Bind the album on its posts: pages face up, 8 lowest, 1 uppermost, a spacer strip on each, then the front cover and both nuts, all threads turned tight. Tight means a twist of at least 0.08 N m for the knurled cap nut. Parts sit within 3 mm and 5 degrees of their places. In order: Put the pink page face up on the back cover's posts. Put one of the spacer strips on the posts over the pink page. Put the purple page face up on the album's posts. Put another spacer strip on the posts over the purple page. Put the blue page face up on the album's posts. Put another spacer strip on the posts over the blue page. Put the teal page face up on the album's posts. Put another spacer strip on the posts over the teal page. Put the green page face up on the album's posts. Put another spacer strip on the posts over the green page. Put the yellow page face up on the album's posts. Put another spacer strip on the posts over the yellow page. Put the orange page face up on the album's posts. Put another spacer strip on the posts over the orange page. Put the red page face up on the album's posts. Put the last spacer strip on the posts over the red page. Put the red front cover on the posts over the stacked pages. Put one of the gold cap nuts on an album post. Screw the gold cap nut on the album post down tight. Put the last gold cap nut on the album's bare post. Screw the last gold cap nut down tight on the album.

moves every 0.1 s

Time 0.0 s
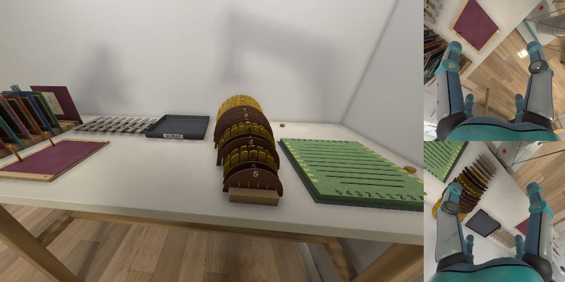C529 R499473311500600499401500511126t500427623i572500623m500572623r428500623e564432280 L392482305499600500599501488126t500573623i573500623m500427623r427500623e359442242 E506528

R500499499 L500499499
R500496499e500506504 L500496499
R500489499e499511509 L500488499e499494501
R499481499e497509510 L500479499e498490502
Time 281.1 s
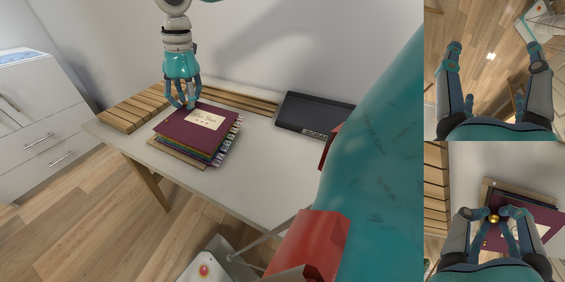C546 R482551335499600500562501421026t500481623i519500624m500520623r481500623e553484348 L371476194500600499571501570126t500573623i573500623m500427623r427500623e397440129 E455546

R500498500500447499500
R501499500500467500500
R501499499500488500500
hold
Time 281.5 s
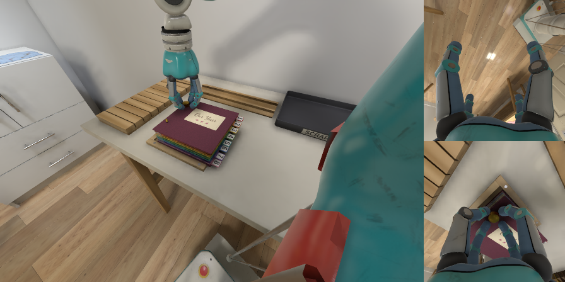C546 R482551335499600500588500452026t500481623i519500624m500520623r481500623e552482348 L371476194500600499571501570126t500573623i573500623m500427623r427500623e397440129 E455546

hold
Rt500505500i495500500m500495500r504500501
Ri494500500m500494500r504500501
Rt500506500i494500500m500494500r505500500
Rt500502499i494500499m500494499r507500499
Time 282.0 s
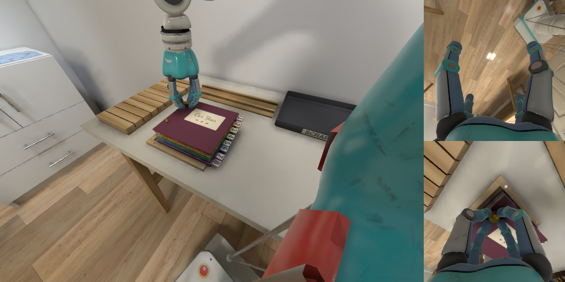C546 R482551335499600500588500452017t500484624i515500624m500515624r484500624e552482348 L371476194500600499571501570126t500573623i573500623m500427623r427500623e397440129 E455546

Rt500500499i498500499m500494499r507500499
Ri499500499m500499500
Rt500507497i491500495m500493496r507500496
Rt500512495i484500492m500488493r512500493
Rt500512495i483500491m500486492r513500492
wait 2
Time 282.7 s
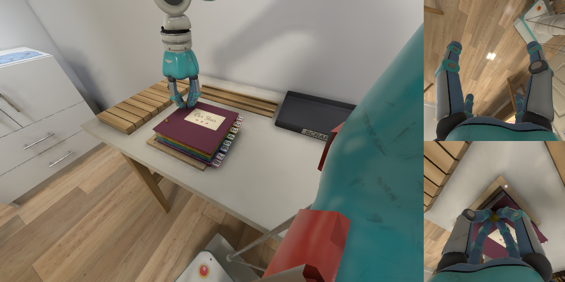C546 R482551335500600500588500452013t500485623i514500623m500511623r488500623e552482348 L371476194500600499571501570126t500573623i573500623m500427623r427500623e397440129 E455546

R500499500500524501500m500488494e500500500
R500499500500549501500
R501499500500557500500
R501499500499558500500
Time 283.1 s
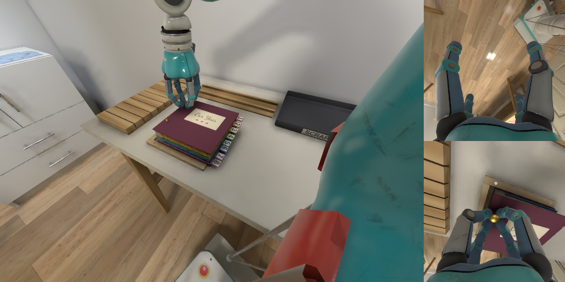C546 R482551335499600500557501418013t500486623i514500623m500512623r488500623e553484348 L371476194500600499571501570126t500573623i573500623m500427623r427500623e397440129 E455546

R501499500499558500500
R501499500500558500500
R501499499500559500500
R501499499499559500500i485499492m501487493r513499493
